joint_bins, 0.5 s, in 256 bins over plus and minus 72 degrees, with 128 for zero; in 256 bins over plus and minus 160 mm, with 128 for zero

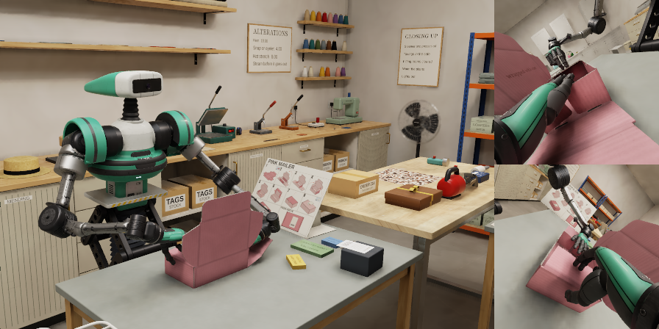R joints 23 32 -22 94 91 -75 -69, 442 -93 88, 2 37 -93, 4 93 37, 52, tips 15 13 125, 24 82 126, 6 79 124, -10 40 66, -22 40 59. L joints 37 32 -41 59 115 -81 -94, 450 130 8, -16 -49 -86, 2 87 -50, 28, tips 49 -106 74, 27 -144 97, 4 -153 102, -17 -144 98, -41 -126 79. Torso joints 305. Base. Camera 1655 -1031 726, -68 70 -21, 72 70 1

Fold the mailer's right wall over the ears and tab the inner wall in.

129 128 127 129 126 128 131 140 128 128 128 128 128 128 129 129 129 128 128 128 128 128 128 128 128 128 128 128 128 128 78 128 128 128 128 128 128 128 128 128 128 128 129 129 129 131 128 128 128 128
